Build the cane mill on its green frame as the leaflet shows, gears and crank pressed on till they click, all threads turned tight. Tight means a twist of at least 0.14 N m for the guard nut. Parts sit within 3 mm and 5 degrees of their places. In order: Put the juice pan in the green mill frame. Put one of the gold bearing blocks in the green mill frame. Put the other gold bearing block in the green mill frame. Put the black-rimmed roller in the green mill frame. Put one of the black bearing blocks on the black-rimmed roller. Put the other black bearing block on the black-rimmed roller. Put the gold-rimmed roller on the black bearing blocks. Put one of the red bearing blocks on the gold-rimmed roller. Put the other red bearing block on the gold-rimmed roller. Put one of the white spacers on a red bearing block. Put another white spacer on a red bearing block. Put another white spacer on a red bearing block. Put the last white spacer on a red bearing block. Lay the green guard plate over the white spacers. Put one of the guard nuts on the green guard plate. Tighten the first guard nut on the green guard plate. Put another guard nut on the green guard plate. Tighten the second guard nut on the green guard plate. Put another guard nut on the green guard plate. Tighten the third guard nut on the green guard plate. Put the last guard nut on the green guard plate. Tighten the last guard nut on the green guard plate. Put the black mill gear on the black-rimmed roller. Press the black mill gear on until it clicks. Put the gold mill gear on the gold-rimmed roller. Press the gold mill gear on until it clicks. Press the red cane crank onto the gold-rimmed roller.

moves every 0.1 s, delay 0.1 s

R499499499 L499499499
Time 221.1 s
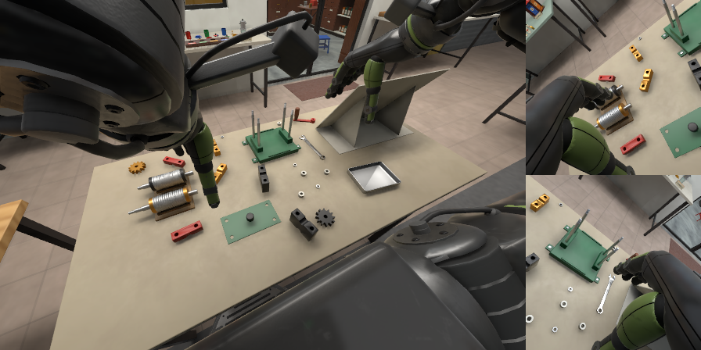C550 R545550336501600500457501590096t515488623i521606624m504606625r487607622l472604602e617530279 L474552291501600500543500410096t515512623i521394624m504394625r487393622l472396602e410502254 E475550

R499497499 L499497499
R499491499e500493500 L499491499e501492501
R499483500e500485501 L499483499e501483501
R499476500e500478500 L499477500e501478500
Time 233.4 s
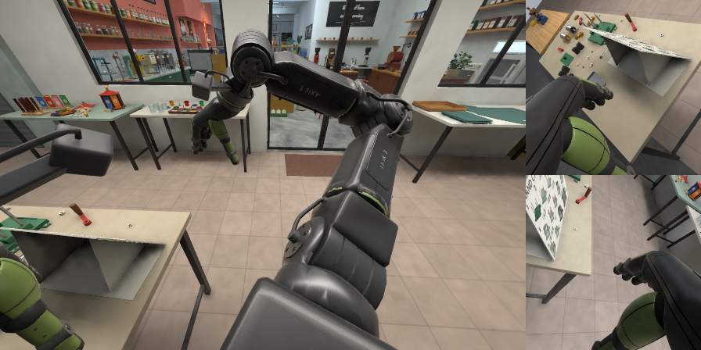C536 R469556340501600500411501546096t515488623i521606624m504606625r487607622l472604602e560536338 L440558262500600500589500454096t515512623i521394624m504394625r487393622l472396602e411508193 E438536

B508442532
B508441532
B508440533
B508439533
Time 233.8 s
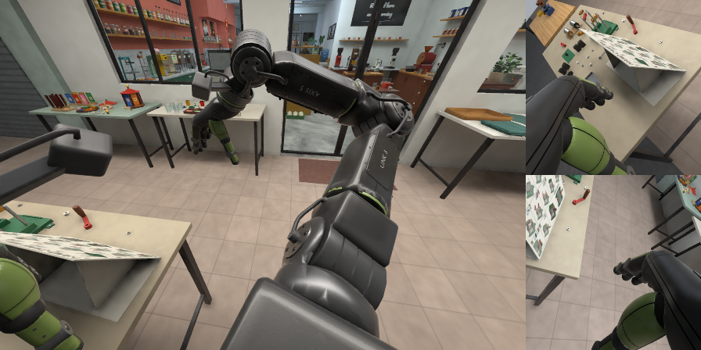C536 R469556340501600500411501546096t515488623i521606624m504606625r487607622l472604602e561536338 L440558262500600500589500454096t515512623i521394624m504394625r487393622l472396602e411508193 E438536

B508439533
B508439534
B508438534
B508438534
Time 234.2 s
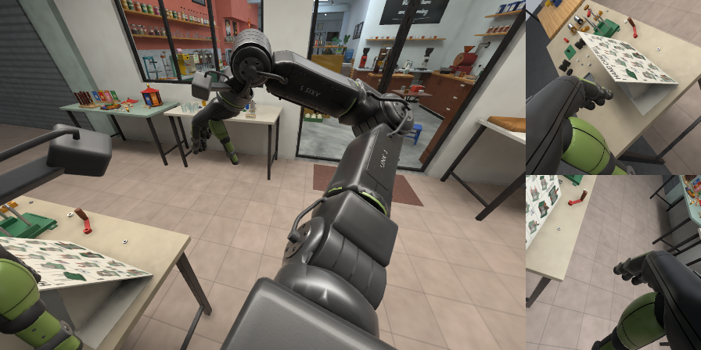C536 R469556340501600500411501546096t515488623i521606624m504606625r487607622l472604602e560536338 L440558262500600500589500454096t515512623i521394624m504394625r487393622l472396602e411508193 E438536

B508438534
B508439534
B508438534
B508440533
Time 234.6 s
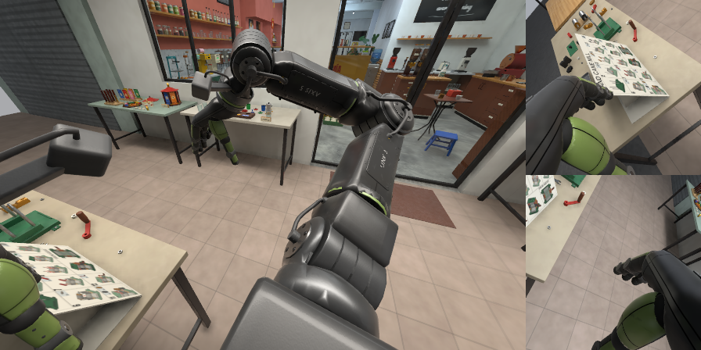C536 R469556340501600500411501546096t515488623i521606624m504606625r487607622l472604602e560536338 L440558262500600500589500454096t515512623i521394624m504394625r487393622l472396602e411508193 E438536

B508441532
B508440533
B508440533
B508442532
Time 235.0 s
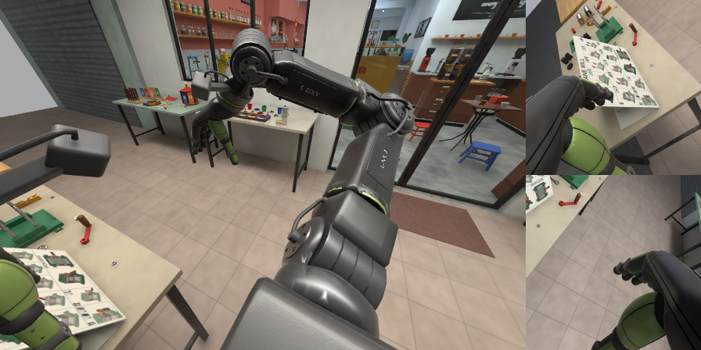C536 R469556340501600500411501546096t515488623i521606624m504606625r487607622l472604602e561535338 L440558261500600500589500454096t515512623i521394624m504394625r487393622l472396602e411508193 E438536

B508442531
B507443531
B507445530
B507446530
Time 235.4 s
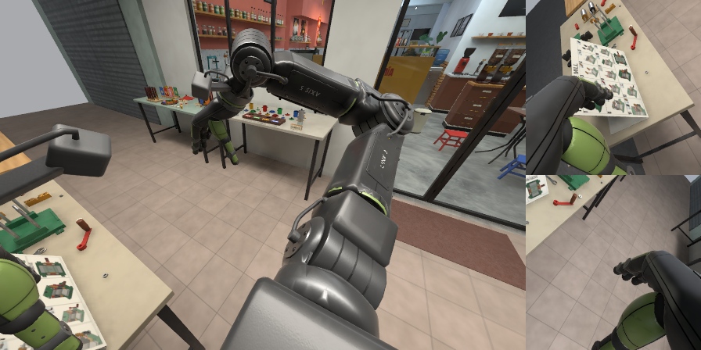C536 R469556340501600500411501546096t515488623i521606624m504606625r487607622l472604602e561536338 L440558261500600500589500454096t515512623i521394624m504394625r487393622l472396602e411508193 E438536

B507448529
B506450528
B506451527
B506453526
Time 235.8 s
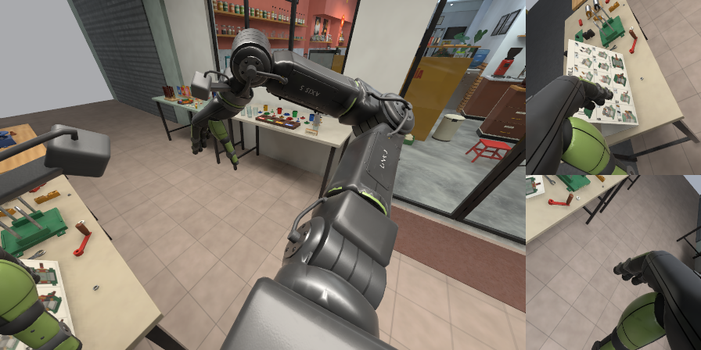C536 R469556339501600500411501546096t515488623i521606624m504606625r487607622l472604602e560535337 L440558261500600500589500454096t515512623i521394624m504394625r487393622l472396602e411508193 E438536

B506454525
B505456523
B505458522
B505460522
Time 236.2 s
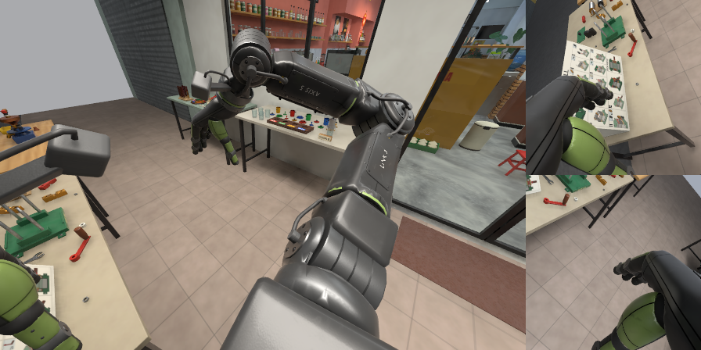C536 R469556339501600500411501546096t515488623i521606624m504606625r487607622l472604602e561535337 L440558261500600500589500454096t515512623i521394624m504394625r487393622l472396602e411508193 E438536

B505463521
B504466519
B504467518
B503469517
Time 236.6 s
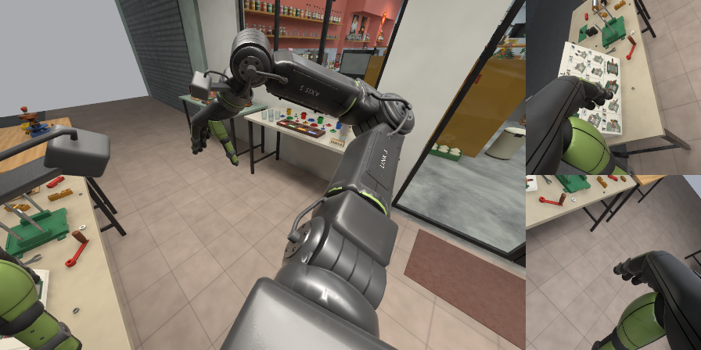C536 R469556339501600500411501546096t515488623i521606624m504606625r487607622l472604602e560535337 L440558261500600500589500454096t515512623i521394624m504394625r487393622l472396602e411508192 E438536

B503472515
B503475514
B503477513
B502479511
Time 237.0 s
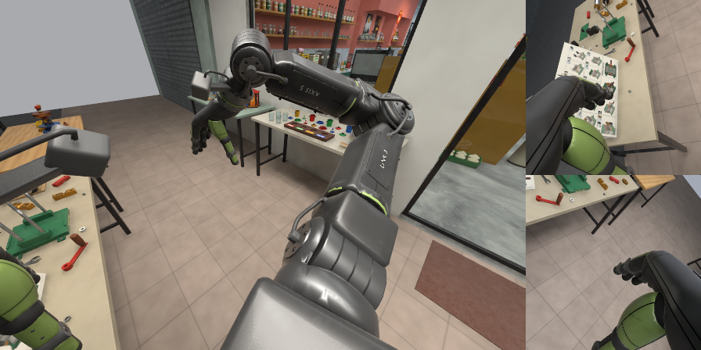C536 R469556339501600500411501546096t515488623i521606624m504606625r487607622l472604602e560535337 L440558261500600500589500454096t515512623i521394624m504394625r487393622l472396602e410508193 E438536

B502482509
B502485508
B501488507
B501490506
